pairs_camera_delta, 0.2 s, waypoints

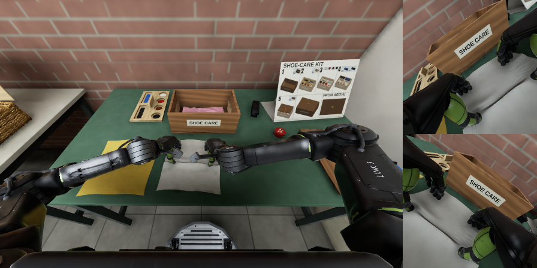R 32 96 591, -14 58 80, -10 -82 57, 59, tips 15 8 124, 21 82 125, 4 82 126, -13 83 122, -28 85 109. L -114 89 599, 14 61 78, -18 79 -59, 58, tips 16 -9 125, 21 -82 126, 4 -83 125, -12 -83 122, -28 -85 109. Base. Head 0 49. Camera 527, 0 -66 -75

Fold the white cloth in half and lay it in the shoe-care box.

R: position x=+1 y=-1 z=+3 rotation rx=+0.4 ry=+0.1 rz=+0.0 grip=-18 thumb thumb_x=+0 thumb_y=+8 thumb_z=+0 index index_x=+0 index_y=+0 index_z=+0 middle middle_x=+0 middle_y=+0 middle_z=+0 ring ring_x=+0 ring_y=+0 ring_z=+0 little little_x=+0 little_y=+1 little_z=+0 | L: position x=+0 y=+0 z=+3 rotation rx=+0.6 ry=+0.0 rz=-0.1 grip=-16 thumb thumb_x=-1 thumb_y=-9 thumb_z=+0 index index_x=+0 index_y=+0 index_z=+0 middle middle_x=+0 middle_y=+0 middle_z=+0 ring ring_x=+0 ring_y=+0 ring_z=+0 little little_x=+0 little_y=+0 little_z=+0 | base forward=+0 left=+0 turn_left=+0.0
